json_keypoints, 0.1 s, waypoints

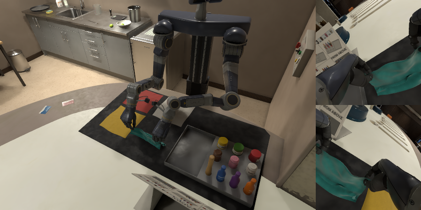R 536 -242 96, 3 12 -99, 99 -13 1, 0, tips 17 39 124, 19 53 124, 7 45 63, -11 43 56, -22 42 51. L 567 -69 98, 0 -12 -99, -99 16 -2, 0, tips 17 -40 123, 18 -54 124, 6 -45 63, -10 -43 56, -22 -42 51. Base. Camera 1193 233 989, -67 -31 -67, -38 92 -4
{"right": {"points": [532.5, -256.1, 215.3, 525.9, -240.5, 96.1, 545.8, -243.1, 96.3], "thumb": [17.0, 38.9, 123.7], "index": [19.0, 52.7, 124.5], "middle": [6.5, 45.1, 62.6], "ring": [-10.5, 42.6, 56.0], "little": [-21.9, 41.9, 50.9]}, "left": {"points": [567.0, -54.7, 217.1, 557.0, -67.1, 97.8, 576.7, -70.3, 98.1], "thumb": [16.5, -40.5, 123.1], "index": [18.4, -54.2, 124.4], "middle": [6.3, -45.0, 62.6], "ring": [-10.4, -42.6, 55.8], "little": [-21.8, -42.2, 50.7]}, "base": [0.0, 0.0, 0.000]}

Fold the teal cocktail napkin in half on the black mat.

{"right": {"points": [546.0, -257.9, 230.8, 536.5, -241.8, 111.8, 556.4, -244.3, 111.6], "thumb": [17.3, 54.4, 117.6], "index": [19.8, 39.1, 118.4], "middle": [6.5, 44.8, 63.3], "ring": [-10.6, 42.4, 55.9], "little": [-21.4, 41.9, 50.8]}, "left": {"points": [580.4, -55.8, 231.8, 566.7, -68.3, 112.8, 586.4, -71.6, 112.5], "thumb": [17.3, -55.2, 117.2], "index": [19.4, -40.4, 118.4], "middle": [6.3, -45.0, 62.5], "ring": [-10.7, -42.8, 55.6], "little": [-21.3, -42.2, 50.5]}, "base": [0.0, 0.1, 0.000]}
